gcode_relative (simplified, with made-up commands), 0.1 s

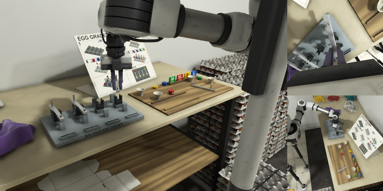R 633 274 113, 0 -1 -100, -25 -97 1, 13. Base. Camera -153 518 423, 84 -38 -39, -41 -91 1

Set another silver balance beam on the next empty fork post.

G91 G1 X-3.9 Y11.7 Z0.0 A-0.1 B0.0 C6.4 S8.1
